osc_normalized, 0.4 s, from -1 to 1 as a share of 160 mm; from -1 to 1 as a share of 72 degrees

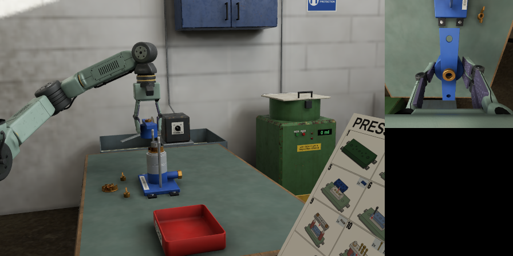R 693 182 143, 0 0 -100, -100 -4 0, 57. Base. Camera 582 -1113 370, 19 96 -18, 98 -20 -3

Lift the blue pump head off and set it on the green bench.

[-0.004, 0.008, -0.522, 0.000, 0.000, 0.000, 0.21, 0.000, 0.000, 0.000]
